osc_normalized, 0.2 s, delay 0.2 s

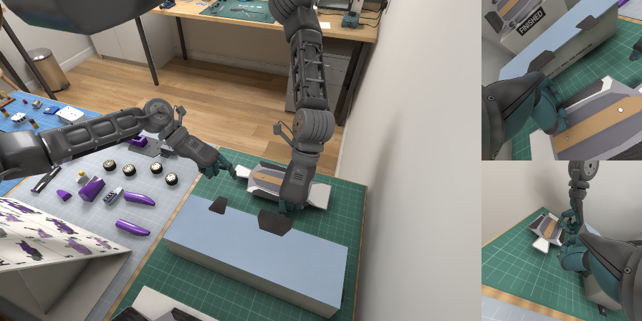R 209 -67 900, 19 -1 -98, 98 -9 19, 0, tips 33 78 95, 28 109 121, 6 40 64, -10 38 58. L 426 -61 881, 0 17 -99, -1 99 17, 7, tips 18 -31 106, 18 -63 107, 6 -43 73, -10 -40 66. Base. Camera 468 -461 1470, -27 62 -74, 92 38 -2

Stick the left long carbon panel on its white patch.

[0.000, 0.000, 0.000, 0.000, 0.000, 0.000, 1.00, 0.000, 0.000, 0.000, 0.000, 0.000, 0.000, 0.000, 0.000, 0.000, 0.000, 0.000, 0.000, 0.012, -0.003, -0.019, 0.000, 0.000, 0.000, 0.81, 0.000, 0.000, 0.000, 0.000, 0.000, 0.000, 0.000, 0.000, 0.000, 0.000, 0.000, 0.000, 0.000, 0.000, 0.000]
